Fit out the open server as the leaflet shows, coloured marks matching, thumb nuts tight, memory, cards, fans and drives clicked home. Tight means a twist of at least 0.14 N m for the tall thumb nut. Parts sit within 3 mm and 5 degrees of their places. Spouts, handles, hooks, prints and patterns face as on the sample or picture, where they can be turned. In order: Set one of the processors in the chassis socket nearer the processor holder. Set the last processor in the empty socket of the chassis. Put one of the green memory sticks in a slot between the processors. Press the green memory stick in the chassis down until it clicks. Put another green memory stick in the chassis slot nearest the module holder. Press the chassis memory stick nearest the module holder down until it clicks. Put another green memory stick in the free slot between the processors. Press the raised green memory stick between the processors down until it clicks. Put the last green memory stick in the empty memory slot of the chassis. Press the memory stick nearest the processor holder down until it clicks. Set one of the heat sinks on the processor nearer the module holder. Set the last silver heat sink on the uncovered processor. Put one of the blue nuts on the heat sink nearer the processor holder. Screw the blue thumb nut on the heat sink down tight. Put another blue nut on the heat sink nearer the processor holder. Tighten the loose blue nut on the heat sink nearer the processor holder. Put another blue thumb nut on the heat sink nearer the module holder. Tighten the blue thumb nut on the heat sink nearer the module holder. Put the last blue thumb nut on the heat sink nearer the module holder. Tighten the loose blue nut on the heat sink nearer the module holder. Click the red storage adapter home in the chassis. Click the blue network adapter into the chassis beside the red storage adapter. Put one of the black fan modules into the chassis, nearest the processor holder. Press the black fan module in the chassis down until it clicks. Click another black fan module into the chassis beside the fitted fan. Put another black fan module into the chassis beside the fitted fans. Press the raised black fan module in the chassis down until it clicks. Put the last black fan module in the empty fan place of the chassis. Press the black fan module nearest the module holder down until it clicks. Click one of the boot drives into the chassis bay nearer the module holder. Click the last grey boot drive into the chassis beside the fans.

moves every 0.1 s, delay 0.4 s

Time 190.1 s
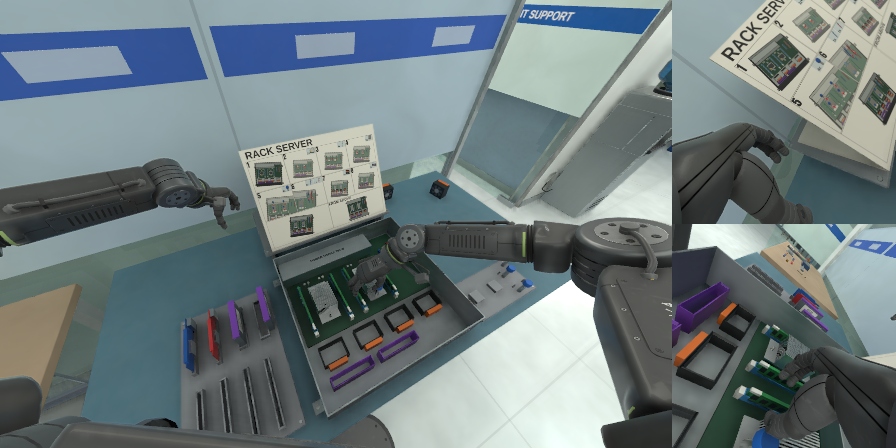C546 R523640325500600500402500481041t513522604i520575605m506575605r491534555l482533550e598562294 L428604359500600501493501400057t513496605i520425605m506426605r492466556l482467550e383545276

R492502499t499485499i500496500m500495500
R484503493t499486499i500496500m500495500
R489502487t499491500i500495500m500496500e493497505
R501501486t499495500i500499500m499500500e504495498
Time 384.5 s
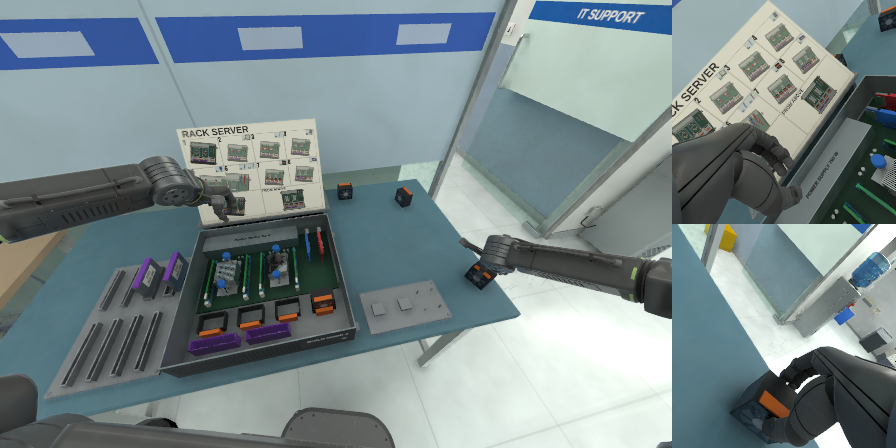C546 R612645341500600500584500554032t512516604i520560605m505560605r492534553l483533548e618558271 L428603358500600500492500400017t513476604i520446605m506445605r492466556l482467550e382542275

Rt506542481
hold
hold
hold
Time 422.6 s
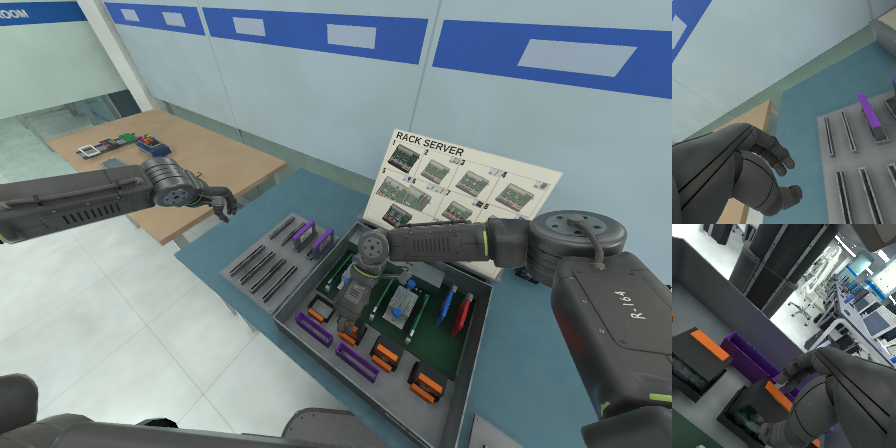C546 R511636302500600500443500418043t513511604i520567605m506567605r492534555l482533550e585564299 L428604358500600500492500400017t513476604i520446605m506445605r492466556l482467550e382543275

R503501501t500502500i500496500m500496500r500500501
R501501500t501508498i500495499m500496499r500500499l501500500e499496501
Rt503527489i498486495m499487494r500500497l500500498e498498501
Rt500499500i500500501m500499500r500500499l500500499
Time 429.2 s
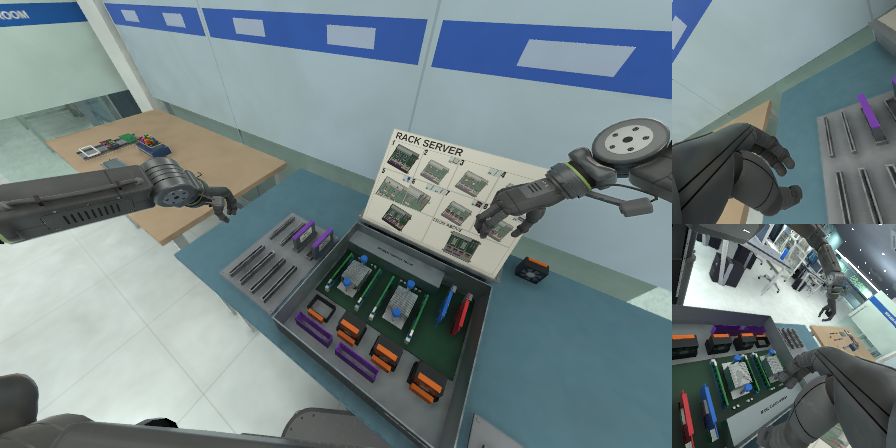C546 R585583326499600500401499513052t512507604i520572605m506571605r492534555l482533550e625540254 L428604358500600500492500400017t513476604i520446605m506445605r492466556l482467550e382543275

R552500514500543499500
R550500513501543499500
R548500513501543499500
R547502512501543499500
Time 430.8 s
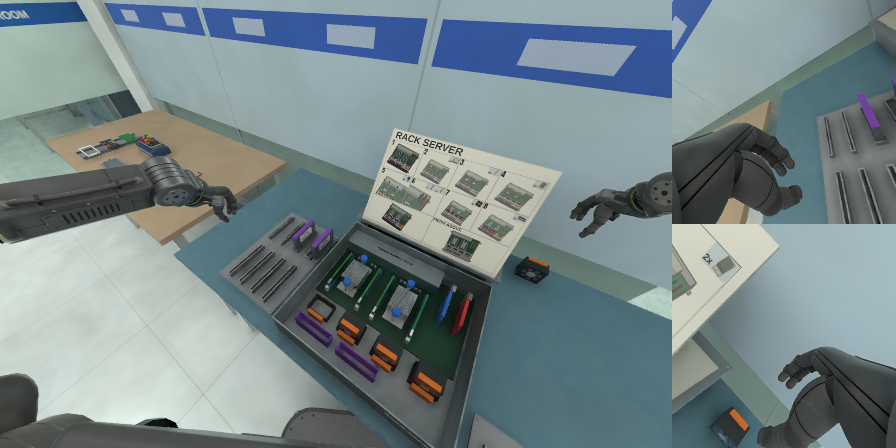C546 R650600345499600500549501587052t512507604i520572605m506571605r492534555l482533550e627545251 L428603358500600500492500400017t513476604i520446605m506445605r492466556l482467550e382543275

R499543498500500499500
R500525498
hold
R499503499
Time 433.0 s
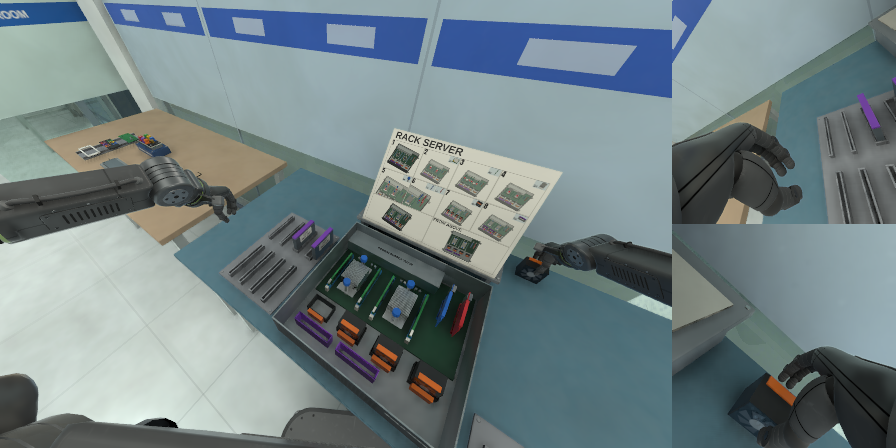C546 R654644346500600500558500581052t512507604i520572605m506571605r492534555l482533550e621561265 L428603358500600500492500400017t513476604i520446605m506445605r492466556l482467550e382543275

R500499498t500504500i500497500m500497500
R501500498501499500500t500506500i500495500m500495500
Ri500495500
R500499498t500505500i500495500m500495500
Rt500504500i500495500m500495500
Rt500504500i500495500m500495500
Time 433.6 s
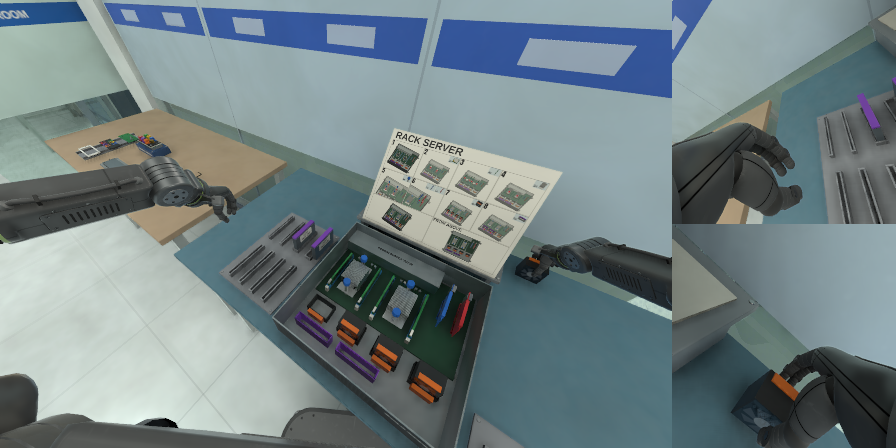C546 R654646346500600500558500581051t512508604i520571605m506571605r492534555l482533550e620562266 L428603358500600500492500400017t513476604i520446605m506445605r492466556l482467550e382543275

Rt500504500i500495500m500495500
Rt501507499m500497499
Rt502524494i499489498m499490497r500500498l500500498
Rt504538485i498482495m499483493
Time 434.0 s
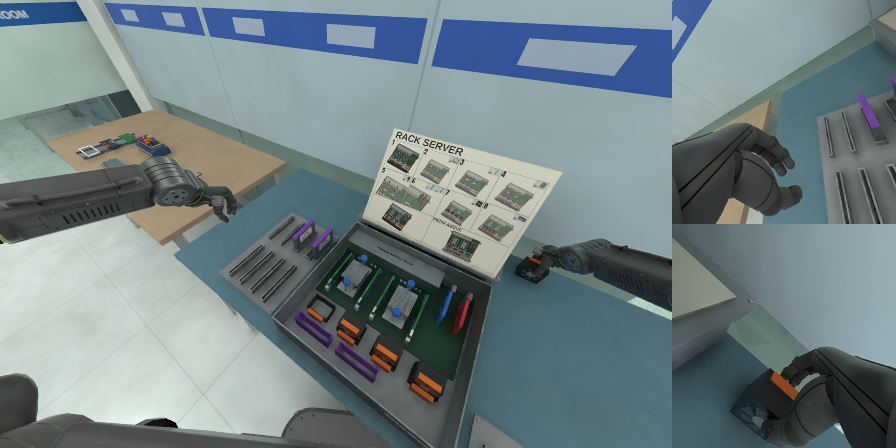C546 R654646346500600501558499582038t512514604i520564605m506564605r492534555l482533550e620562266 L428603358500600500492500400017t513476604i520446605m506445605r492466556l482467550e382543275

Rt505541482i498479493m499480492r500500497l501500498
Rt505542481i497476492m499477491l501500498
R499499499t505541481r500500498
Rm499478491r500496502l500500498
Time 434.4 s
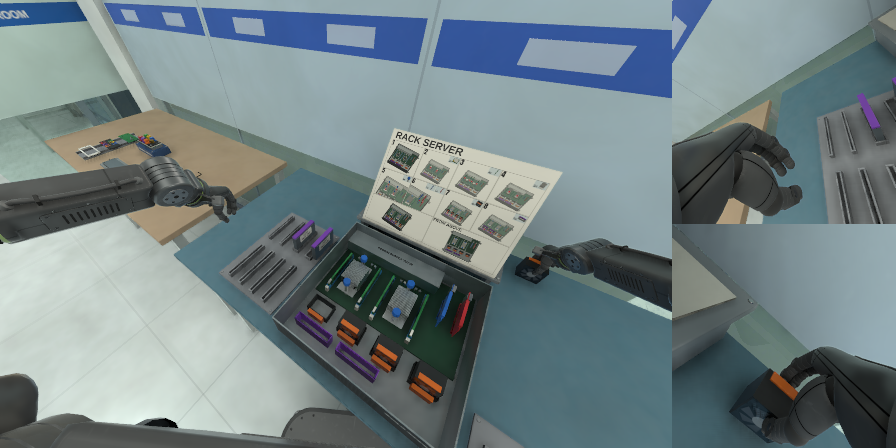C546 R654646346500600501558499582033t513517604i520562606m505562605r492534554l482533549e620562266 L428603358500600500492500400017t513476604i520446605m506445605r492466556l482467550e382543275

Rt505542480r500496502
Rr500496503
Rr500497503
hold
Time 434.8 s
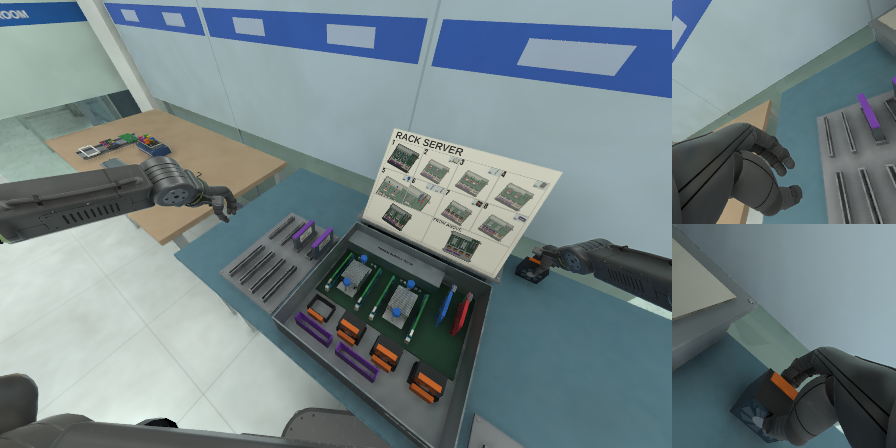C546 R654646346500600501558499582032t513517604i519561605m505561605r492534552l483533547e620562266 L428603358500600500492500400017t513476604i520446605m506445605r492466556l482467550e382543275

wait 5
R499485499
R499470499
R499448499
R499434498
R499424498
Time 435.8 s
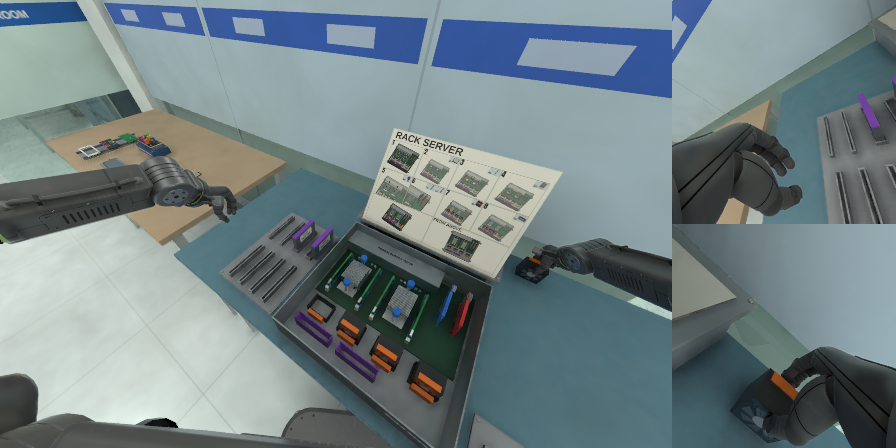C546 R654646346500600501558500582032t513517604i519561605m506561605r492528557l482533546e620562266 L428603358500600500492500400017t513476604i520446605m506445605r492466556l482467550e382543275

R499421498
R498421498e506478484
R496421499500498500500e504479488
R490422498500495500500e503481489
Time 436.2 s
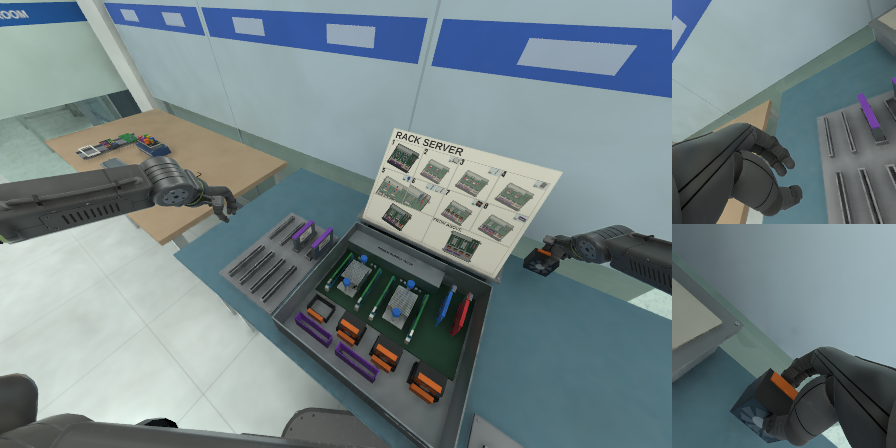C546 R654632346500600501558499582032t513517604i519561605m506561605r492528557l482533546e624556260 L428603358500600500492500400017t513476604i520446605m506445605r492466556l482467550e381543275

R482424496499490500500e502484489
R468430493499483500500e502486487
R455438490500476500500
R443451488500469500500
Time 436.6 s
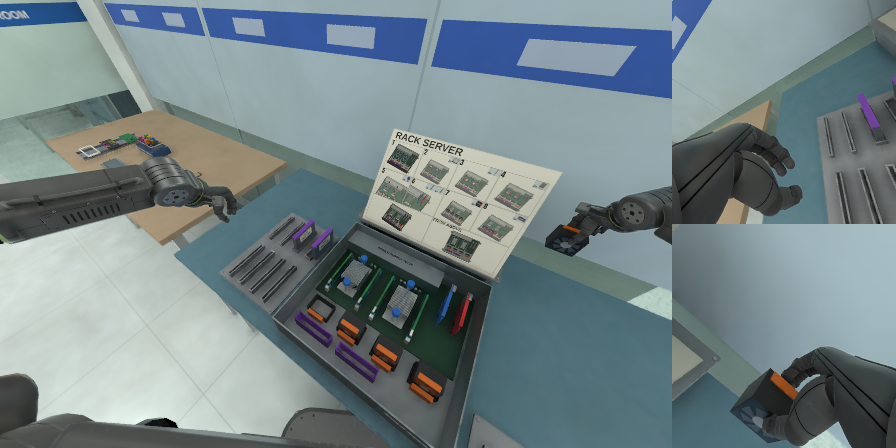C546 R654606346500600501557499582032t513517604i519561605m506561605r492528557l482533546e626549253 L428604358500600500492500400017t513476604i520446605m506445605r492466556l482467550e382543275

R434463487500464500500
R427477487499460500500
R424487486499458500500
R422495486499457501500
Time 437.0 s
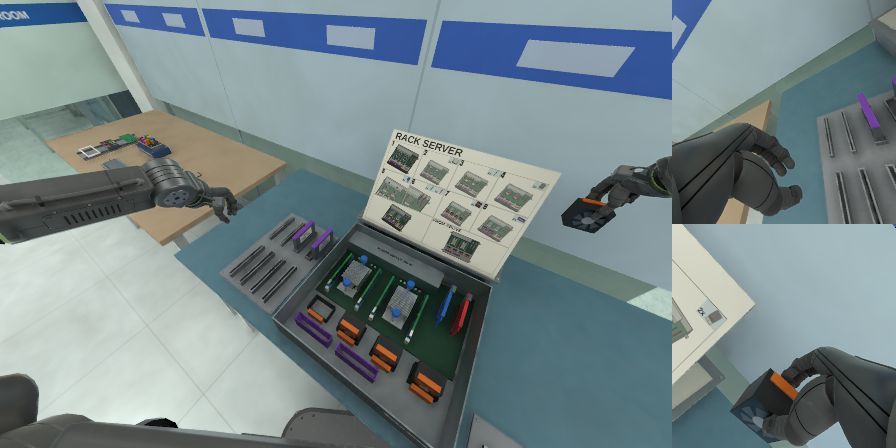C546 R645582344500600501543499590032t513517604i519561605m506561605r492528557l482533546e628544248 L428604358500600500492500400017t513476604i520446605m506445605r492466556l482467550e382543275

R422498485499457501500
R422499485500457501500e497493510
R421499485500457501500
R421499485500456501500
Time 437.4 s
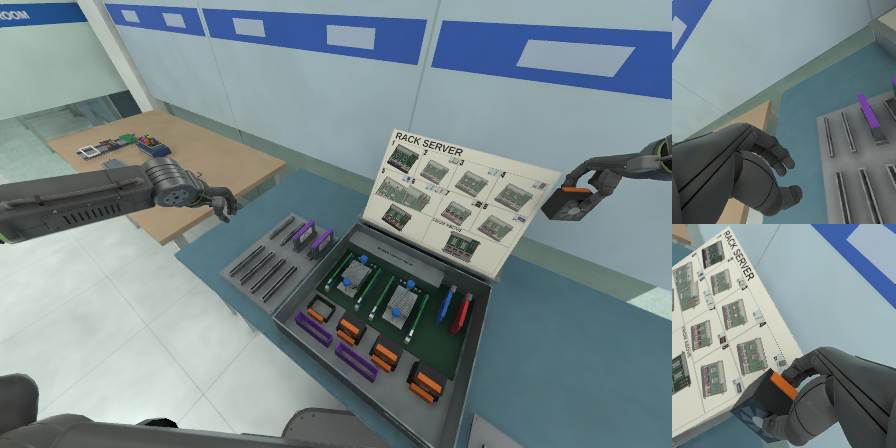C546 R622573340501600500500500600032t513517604i519561605m506561605r492528557l482533546e628544244 L428604358500600500492500400017t513476604i520446605m506445605r492466556l482467550e382543275

R421500485499456501500
R422500485499457501500
R422500486499457501500e484488540
R422500485499457501500e480487544
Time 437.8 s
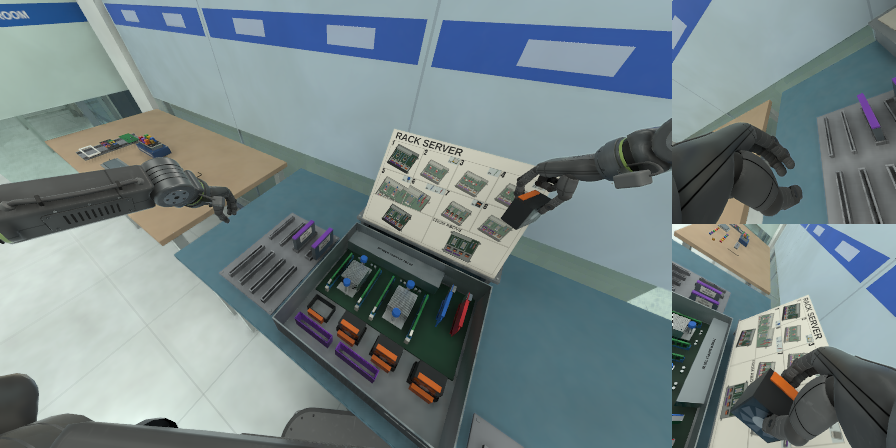C546 R595572335501600501452500588032t513517604i519561605m506561605r492528557l482533546e628543245 L428604358500600500492500400017t513476604i520446605m506445605r492466556l482467550e382543275

R422499485499457501500e475487548
R421499485499457501500e469491553
R421500485499457501500e462492556
R421500485500457501500e455494557
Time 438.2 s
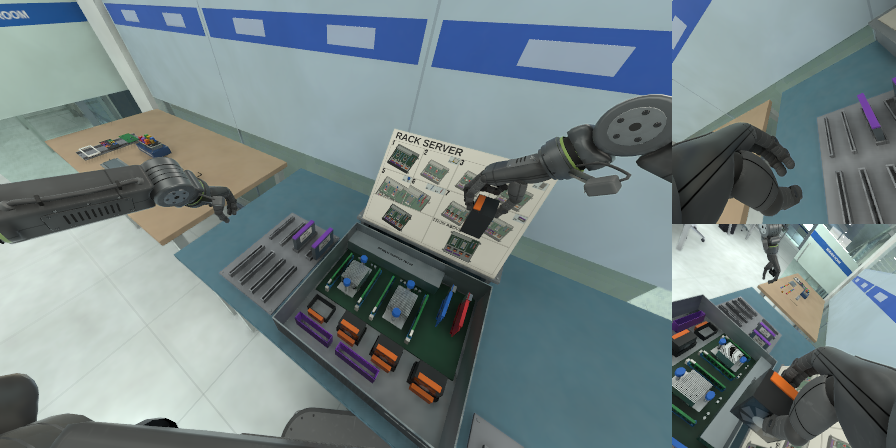C546 R569572331501600500415501553032t513517604i519561605m506561605r492528557l482533546e625539256 L428604358500600500492500400017t513476604i520446605m506445605r492466556l482467550e382543275

R422501485500457502500e447496557
R422504485499457501500e440500555
R423509485499458501500e432504553
R426519485500460501500e430508546
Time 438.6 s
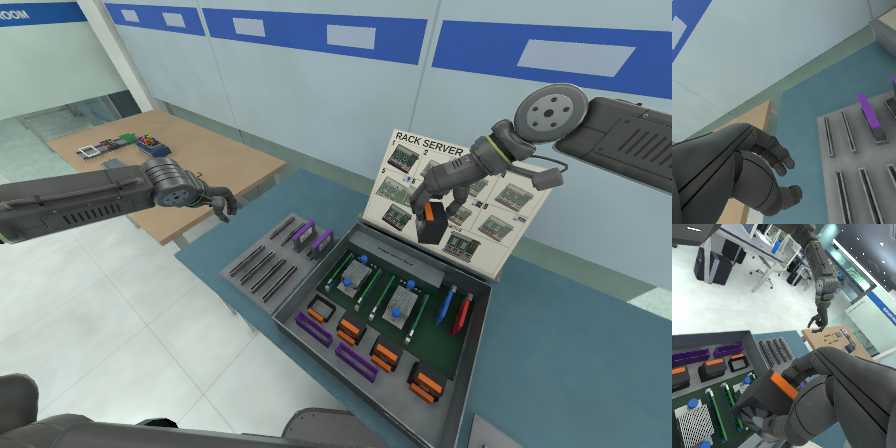C546 R543572326502600500400502505032t513517604i519561605m506561605r492528557l482533546e615535273 L428604358500600500492500400017t513476604i520446605m506445605r492466556l482467550e382543275

R432530486500463501500e429508538
R443545488500468501500e435517530
R455556490500475501500e444525523
R469567493500482501500e459536516
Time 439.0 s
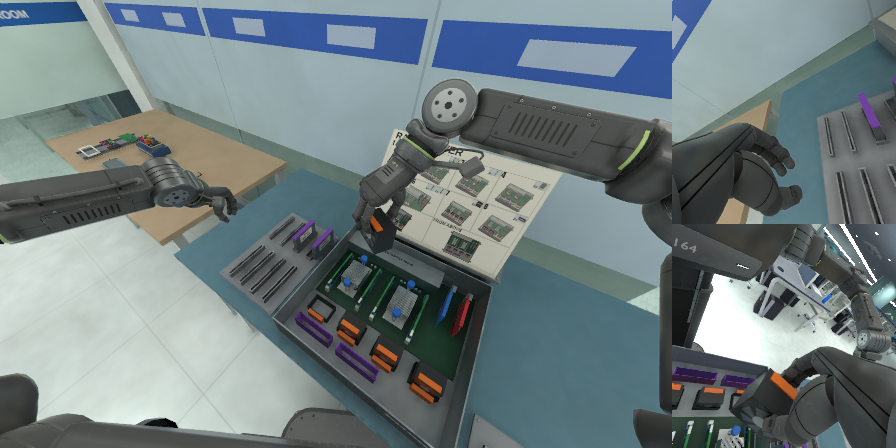C546 R516574321501600500410501456032t513517604i519561605m506561605r492528557l482533546e596534291 L428604358500600500492500400017t513476604i520446605m506445605r492466556l482467550e382543275

R481572495501489501500e473540510
R492576497e482542506 Le501501502
R498577498e487543503
R501574498e489542501
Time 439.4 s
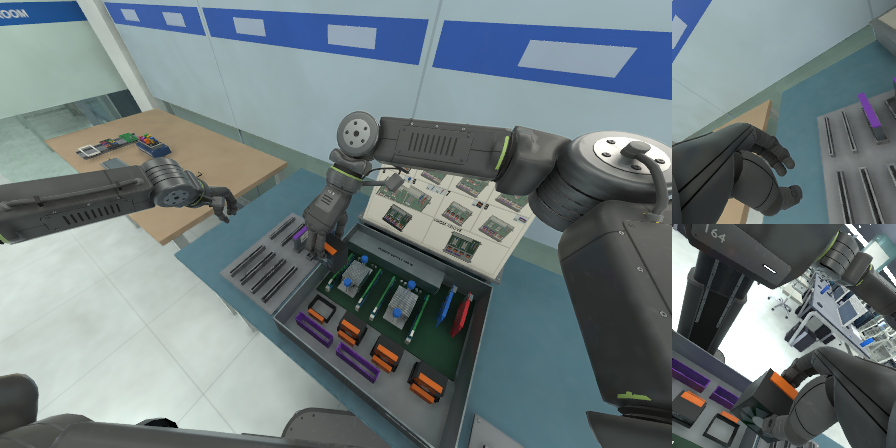C546 R496587317501600500435500424032t512517604i519561605m506561605r492528557l482533546e574539303 L428604358500600500492500400017t513476604i520446605m506445605r492466556l482467550e383543275

R502568499e489540499
R502557499500500500500e491534497
R502542499e492524497
R501525498
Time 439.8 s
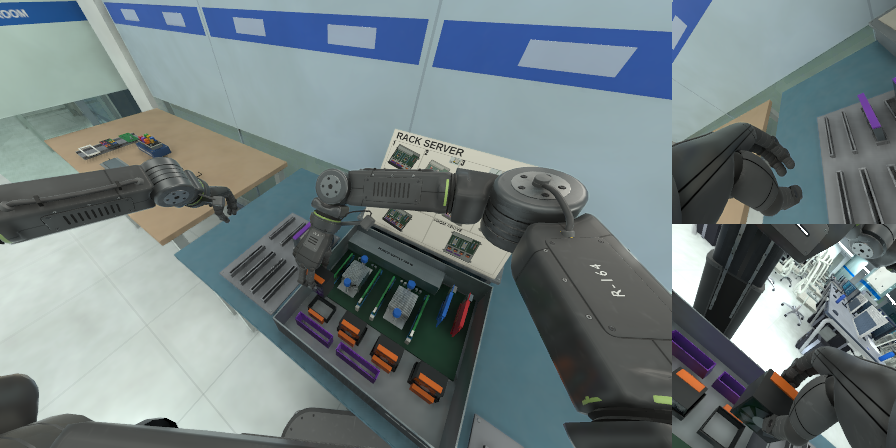C546 R490613316501600500443500418032t512517604i519561605m506561605r492528557l482533546e565553305 L428604358500600500492500400017t513476604i520446605m506445605r492466556l482467550e382543275

R501511498
hold
hold
hold
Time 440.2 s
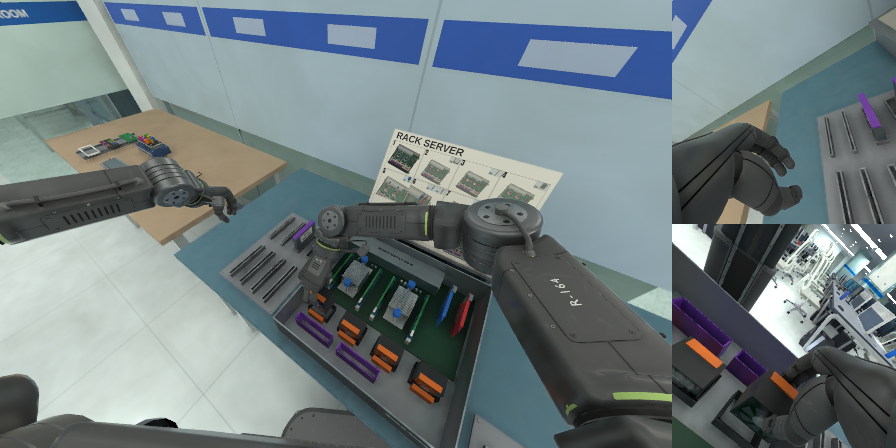C546 R490634316501600499443500418032t512517604i519561605m506561605r492528557l482533546e562565305 L428604358500600500492500400017t513476604i520446605m506445605r492466556l482467550e382543275

hold
hold
hold
R502499499
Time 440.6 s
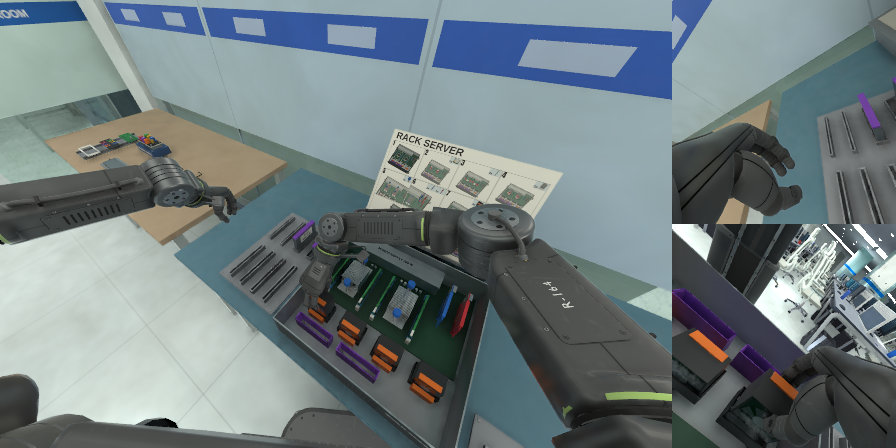C546 R490637316501600500443500418032t513517604i519561605m506561605r492528557l482533546e562566305 L428604358500600500492500400017t513476604i520446605m506445605r492466556l482467550e382543275

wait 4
R500500500501499499500
R499502500501497498500
R499503500
R500505499
R501505499
R501505499
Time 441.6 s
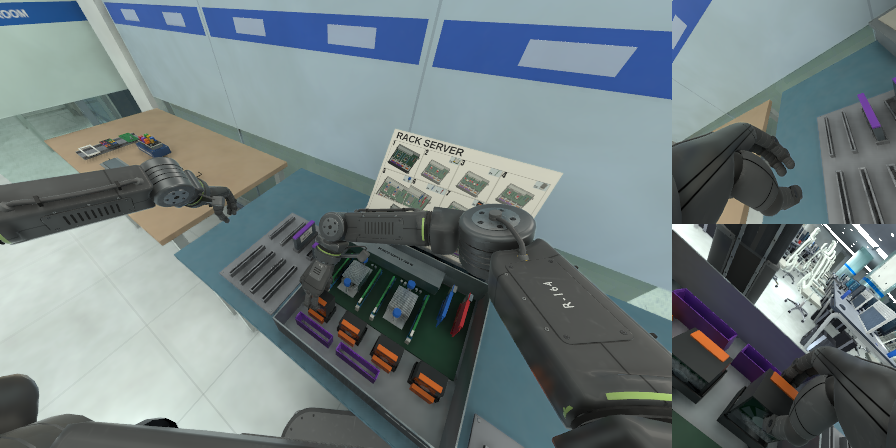C546 R491637316501600500443500418032t513517604i519561605m506561605r492528557l482533546e562566305 L428604358500600500492500400017t513476604i520446605m506445605r492466556l482467550e382543275

hold
hold
hold
hold
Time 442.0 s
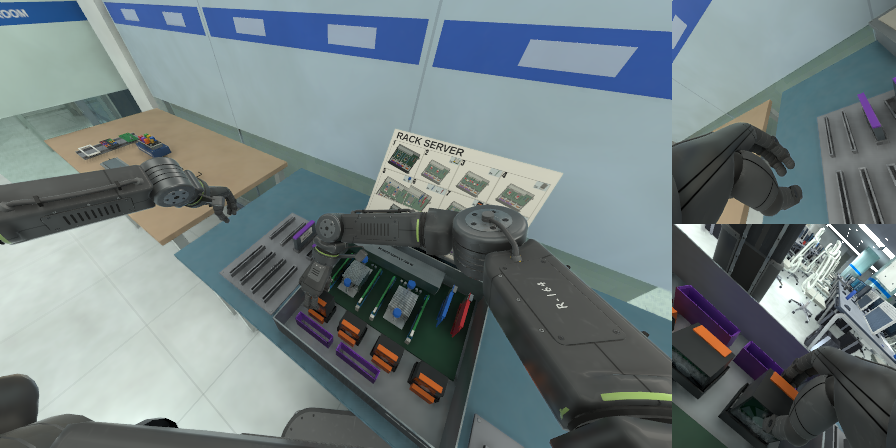C546 R490639317502600500445502416032t513517604i519561605m506561605r492528557l482533546e560567305 L428604358500600500492500400017t513476604i520446605m506445605r492466556l482467550e382543275

R501501498
R501504498
R501507498
R501509499
R501510499
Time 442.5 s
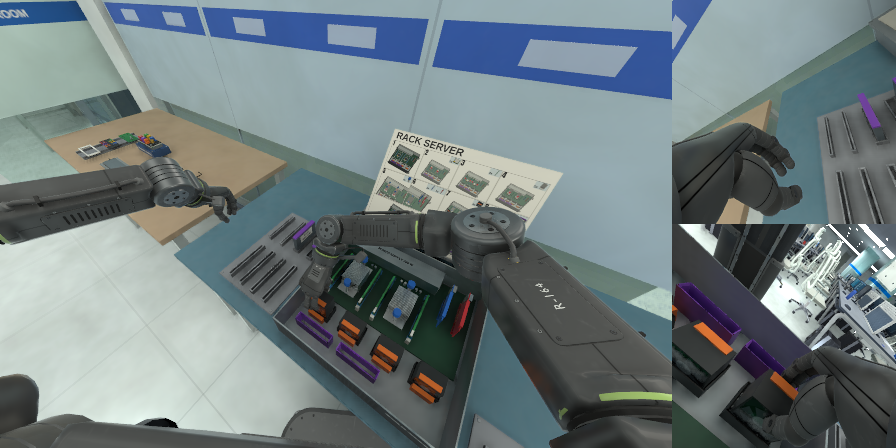C546 R490640317502600500445502416032t513517604i519561605m506561605r492528557l482533546e559568304 L428604358500600500492500400017t513476604i520446605m506445605r492466556l482467550e382543275

R502512499
R502512499
R502512499
R502513499
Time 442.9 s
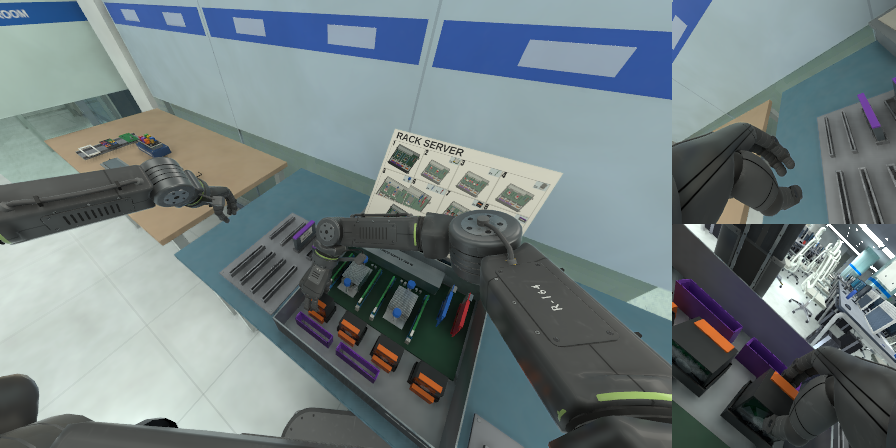C546 R490642317502600500445502416032t512517604i519561605m506561605r492528557l482533546e559569304 L428604358500600500492500400017t513476604i520446605m506445605r492466556l482467550e382543275

R503514499
R503515499
R503516499
hold
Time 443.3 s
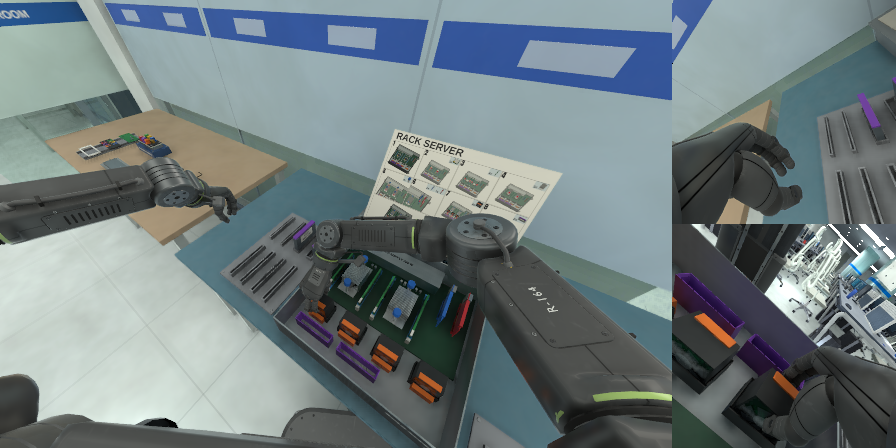C546 R490644317502600501445502417032t512517604i518561605m506561605r492528557l482533546e558571304 L428604358500600500492500400017t513476604i520446605m506445605r492466556l482467550e382543276

hold
hold
R502506499500500500500t504534488i499483496m499484495
R501499499t501512498i500494499m500494499e500495501
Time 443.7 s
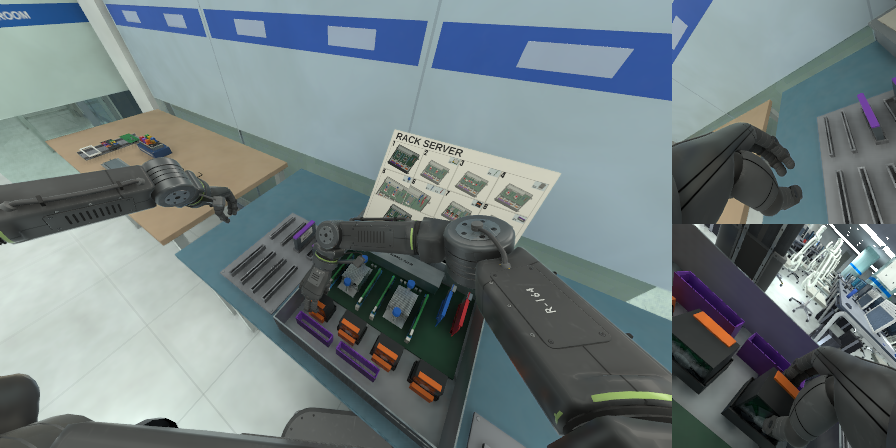C546 R490645318502600501445502417032t512516604i518560605m505560604r492528557l482533546e558572305 L428604359500600500492500400017t513476604i520446605m506445605r492466556l482467550e383543276

R501498499t500499500i500501500m501500500e500495501
R501498499t500499500i500501500m500501500
R501499498t500499500i500501500m500501500
Rt500498500i500502500m500502500
Rt500494499i500505500m500505500r500501500l500500501
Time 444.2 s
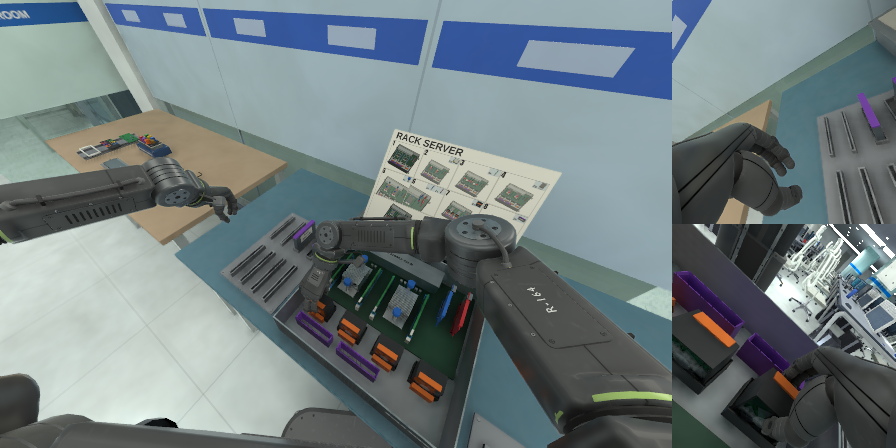C546 R489644317502600501445502417033t512515604i519561605m505561604r492528557l482533546e558571304 L428604359500600500492500400017t513476604i520446605m506445605r492466556l482467550e383543276

Rt500494499i500507500m500507500r500503500l500500502
Rt500497500i501504500m500504500r500504500l500500503
R502497499t500501500i501500500m500501500
R503492499500501501500t500502501m500499501r500503499l500500502
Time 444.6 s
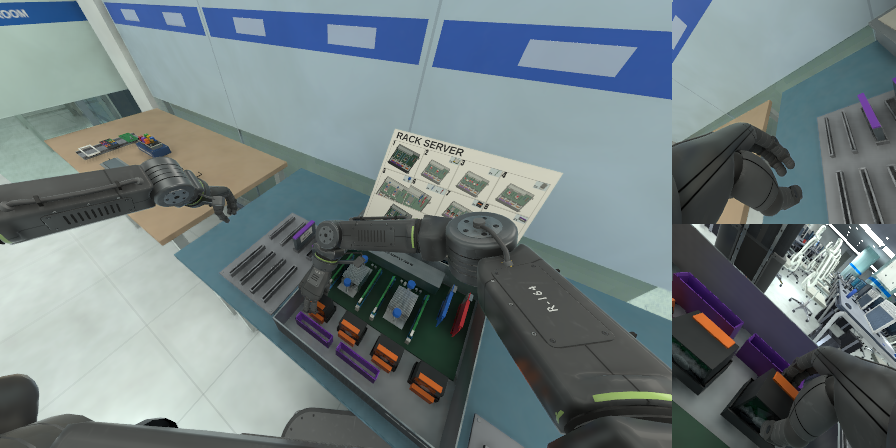C546 R489644316502600501445502417039t512513604i519564605m506563605r492528557l482533546e558570304 L428604358500600500492500400017t513476604i520446605m506445605r492466556l482467550e382543275

R504485500500502502500
R504479500t500501500
R504480500500501502500
R503487499
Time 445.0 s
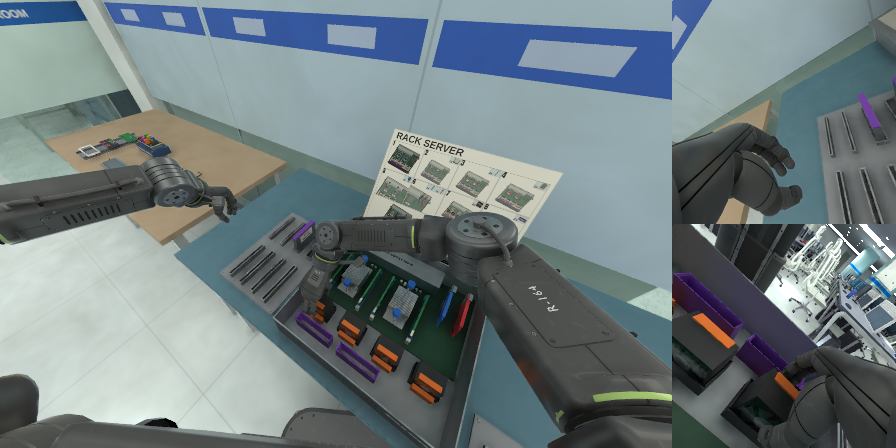C546 R490644316502600501445502417047t512509604i520568605m506568605r492532557l482533549e558570304 L428604358500600500492500400017t513476604i520446605m506445605r492466556l482467550e382543275

hold
hold
hold
R503499502t500503500i500497500m500497499
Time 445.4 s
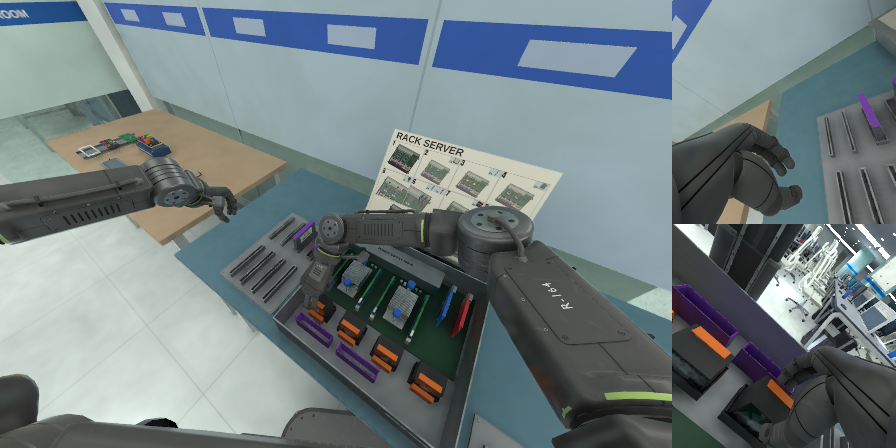C546 R491637317500600501443501418045t512510604i520567605m506568606r492533556l482533550e562567304 L428604358500600500492500400017t513476604i520446605m506445605r492466556l482467550e382543275

R505498504t500509500i500492500m500491499
R507498507t500512500i500488500m500488500
R507499507t500505500i500495500m500495500
Rt501512498i499495499m499495499r500501499l500500499
R503501502t500499500i500498500m500498500r500501500l500500501
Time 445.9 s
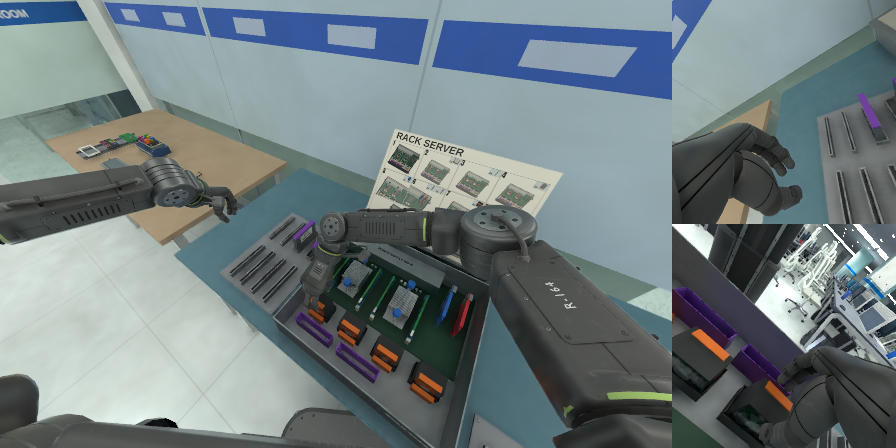C546 R491637317500600501443500418043t512511604i520567605m506567605r492533556l482533550e563567304 L428604358500600500492500400017t513476604i520446605m506445605r492466556l482467550e382543275

Rt500502500i500497500m500497500l500500501
R501501499t501508498i500495499m500495499r500500499l501500500
Rt503527490i499487496m499487495r500500497l500500498
Rt500498501i500501501m500501501r499500500l499500500
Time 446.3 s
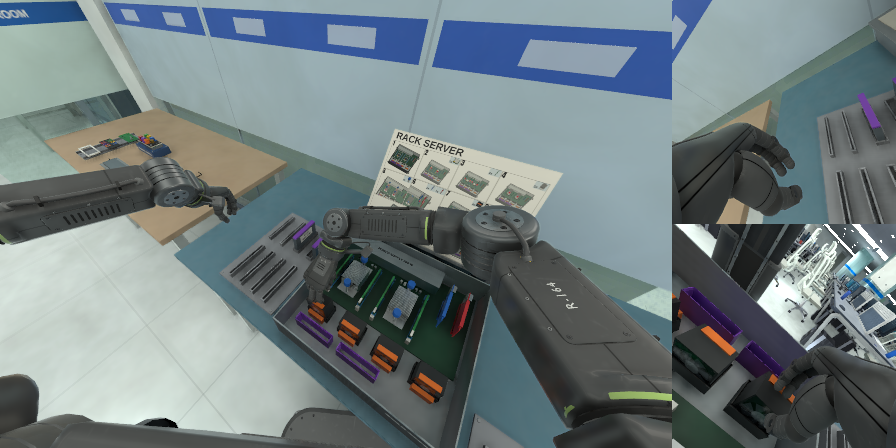C546 R493636319500600500443500418023t513522604i519557605m505557605r492533555l482533550e563567304 L428604358500600500492500400017t513476604i520446605m506445605r492466556l482467550e382543275

Rt499491503i501505502r500500501l500500501
hold
R498501499499501500500
R496503499
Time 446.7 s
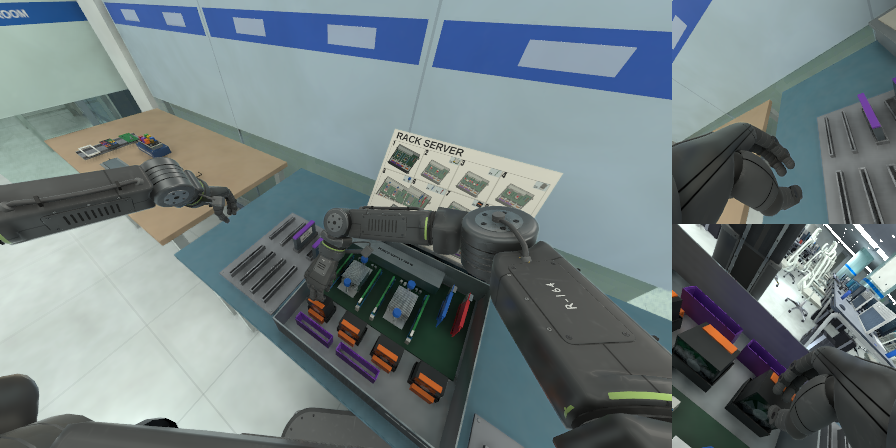C546 R493637320500600501443500418004t514533601i519550604m505550603r492534554l483533549e563567304 L428604358500600500492500400017t513476604i520446605m506445605r492466556l482467550e382543275

R497504499
R500504499
R503505499
R504507499
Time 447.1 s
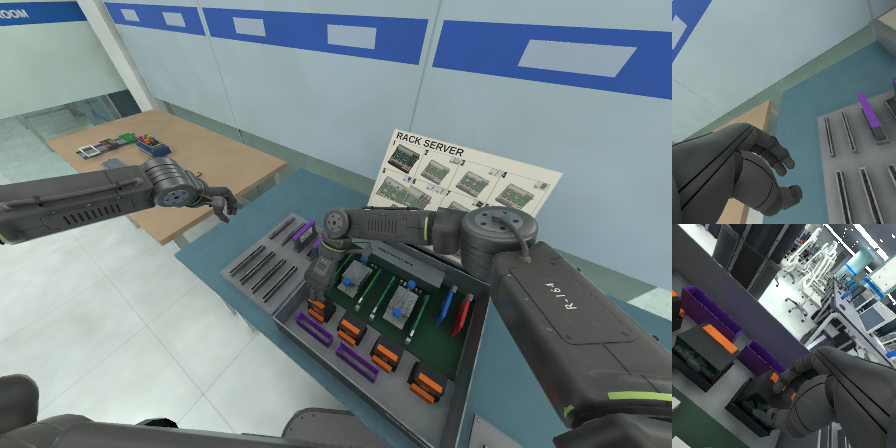C546 R493637320500600500443500418017t513525604i520555606m505555605r492534555l482533550e563567304 L428604358500600500492500400017t513476604i520446605m506445605r492466556l482467550e382543275

R505509499
R505512499
R505514499501500499500e497504500
R505515500i500502501
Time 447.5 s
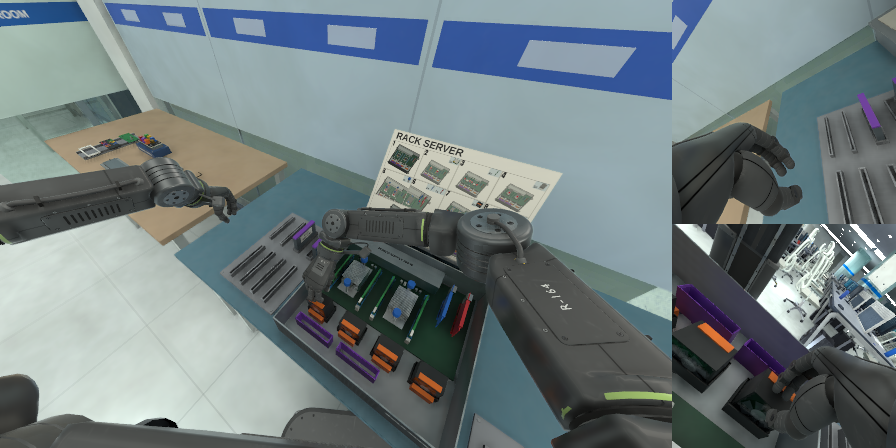C546 R492638320500600499443499418018t513524604i520554605m505555605r492534555l482533550e562568305 L428604358500600500492500400017t513476604i520446605m506445605r492466556l482467550e382543275

R504514501
R502511500i500503501
R501508500i500504501
hold
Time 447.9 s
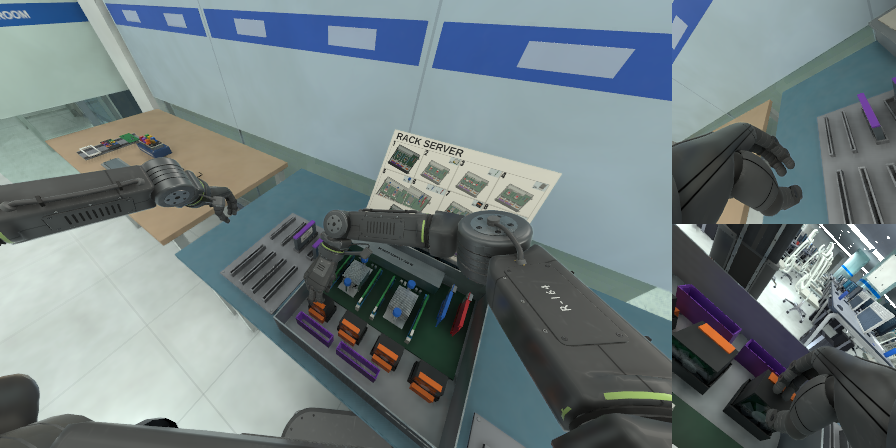C546 R492639320499600499442498418017t513524604i520553604m505554605r492534555l482533550e562569305 L428604359500600500492500400017t513476604i520446605m506445605r492466556l482467550e383543276

Ri500505502m500502501
Rm500503502
hold
R502506501i501506502m500503502 L501500500500501500500t500504500i500496500m500496500
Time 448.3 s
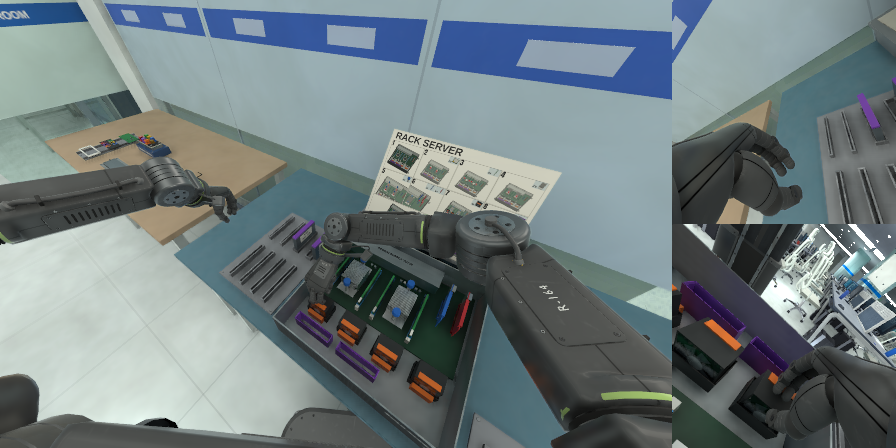C546 R493640320500600499442499418016t513524604i520553604m505553604r492534555l482533550e561569305 L428603358500600500492500400017t513476604i520446605m506445605r492466556l482467550e382543276

R502494501m500504502 L501502498500507500500
R505480501501503500500i501507502 L501505496500514500500
R518464504501513500500e531475500 L500509493500523500500
R533454506501524500500i500498500m500499500e551466495 L501511490500530500500
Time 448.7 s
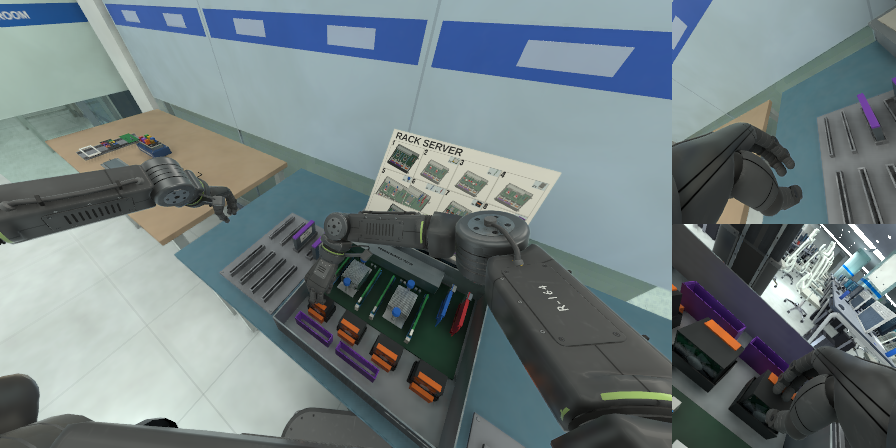C546 R493640320500600499443499418016t513524604i520553605m505553604r492534555l482533550e561569305 L428604359500600500492500400018t513476604i520446605m506445605r492466556l482467550e382543276

R548457509500534500500i499496499m500498499e566466486 L502512488501535500500
R555466511500540500500e570472477 L502513489501538500500
R558475513499542500500e566477471 L501514490501539500500e501504502
R558481514499543500500e560479467 L501515490500539500500e503507507
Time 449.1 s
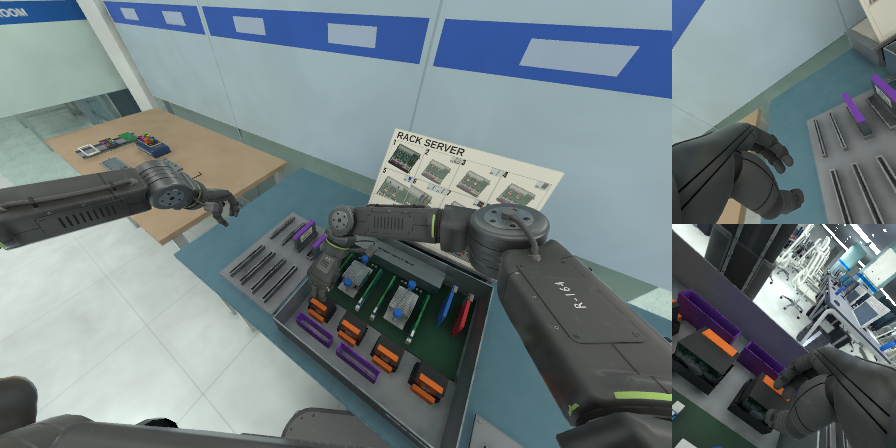C546 R496633320500600500436500423021t513524604i521559607m505557606r492534555l482533550e566566304 L428606356500600500474500403025t513479604i520442605m506442605r492466556l482467550e382544273

R558485513499542500500i500499500e555481464 L501516489500539500500
R558486513500542500500e549481462 L501516489500539500500
R558487513500542500500e543480461 L501515490501537499500
R558487513500543500500 L502515490501534499500
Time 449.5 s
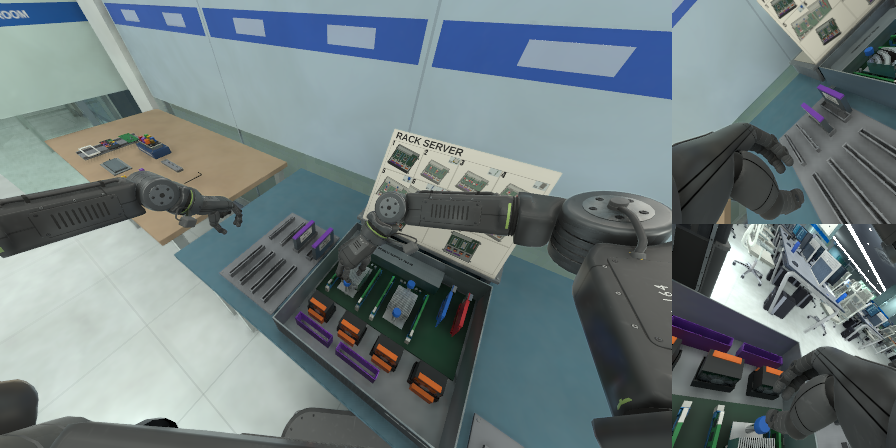C546 R514622325500600500408500460019t513524604i520555606m505555605r492534555l482533550e589555298 L428611354500600500435500424025t513479604i520442605m506442605r492466556l482467550e380546272

R558487513500543500500 L502514492501528500500
R558486513500543500500 L501513494500521500500
R558487513500543500500e525492463 L500509496500513500500
R557486513500543500500e522501465
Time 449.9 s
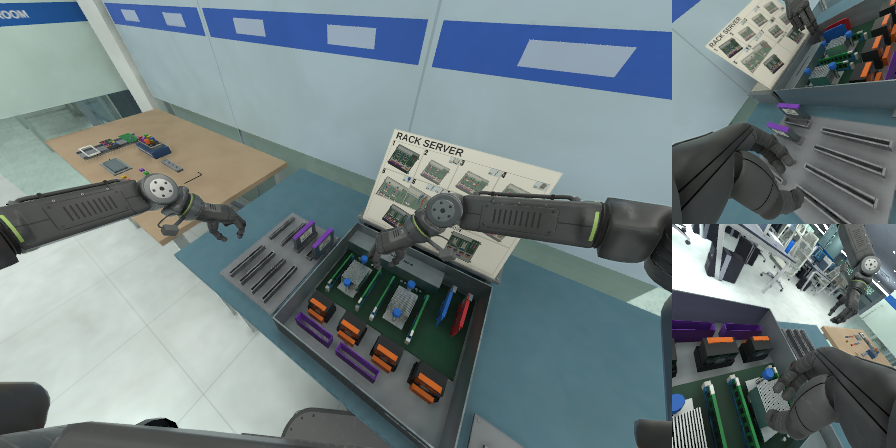C546 R534617330500600500400500510018t513524604i520554606m505555605r492534555l482533550e607548285 L428617350500600500409500459025t513479604i520442605m506441605r492466556l482467550e382550276

R557487513500543499500
R558486513500543499500
R558487513500543499500
R557487514500543499500
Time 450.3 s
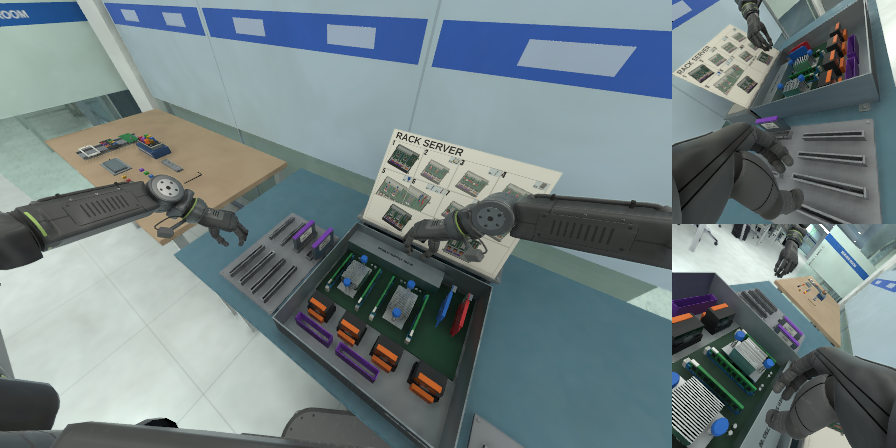C546 R554613335499600500418500558018t513524604i520554606m505555605r492534555l482533550e617542271 L428621349501600500402501482025t513479604i520442605m506441605r492466556l482467550e384553280

R555487514500541499500
R552488513500538499500
R543489510500532499500
R533492507500525499500
